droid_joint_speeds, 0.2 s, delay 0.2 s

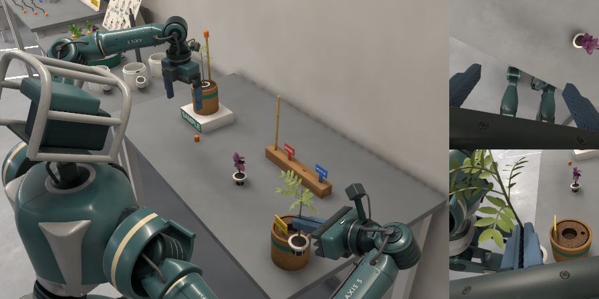R joints 127 103 -104 96 -22 102 -67, 292 -392 1035, 3 94 -34, 100 -5 -5, 2. L joints 135 25 -114 77 -51 97 -134, 479 141 1064, 0 0 -100, 0 -100 0, 110. Torso joints 249. Base. Camera -274 -747 1675, 59 58 -57, 67 -74 -5

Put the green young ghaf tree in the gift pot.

[-0.17, -0.46, -0.12, 0.02, 0.10, -0.54, -0.13, 1.00, 0.00, 0.00, 0.00, 0.00, 0.00, 0.00, 0.00, 0.00, 0.000, 0.000, 0.000, 0.00]
